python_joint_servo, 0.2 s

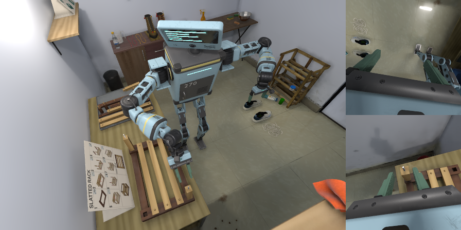R joints 113 48 -102 85 63 -50 49, 684 -318 277, 70 1 -71, 2 -100 1, 47. L joints 116 101 -116 134 -103 79 -145, 261 435 136, 0 0 -100, 0 -100 0, 110. Torso joints 484. Base. Camera 936 -385 1084, -62 13 -77, 31 95 -9
right.servo_j([1.972, 0.836, -1.775, 1.491, 1.105, -0.881, 0.848])
right.gripper.move(0.047)
left.servo_j([2.016, 1.763, -2.032, 2.343, -1.795, 1.387, -2.534])
left.gripper.move(0.110)
torso.move(0.484)
base.move(0.000, 0.000, 0.000)

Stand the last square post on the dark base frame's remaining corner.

right.servo_j([1.969, 0.831, -1.775, 1.484, 1.106, -0.879, 0.846])
left.servo_j([2.015, 1.758, -2.034, 2.338, -1.794, 1.384, -2.536])
base.move(0.002, 0.001, -0.014)
